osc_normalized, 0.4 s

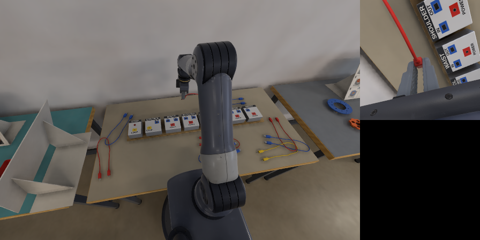R 602 15 190, 0 3 -100, -98 18 0, 12. Base. Head -10 54. Camera 14 141 770, 58 -10 -81, -18 -98 0

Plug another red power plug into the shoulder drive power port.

[-0.318, -0.064, 0.042, -0.415, 0.060, 0.107, 1.00, 0.000, 0.000, 0.000, 0.000, 0.000]
